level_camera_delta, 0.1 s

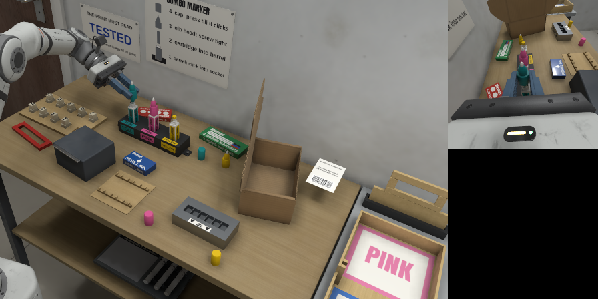R -213 682 1086, 80 43 -42, -47 0 -88, 22. Base. Camera 819, 6 63 78, 100 -9 0

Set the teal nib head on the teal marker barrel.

R500512500500500500478 B500500500
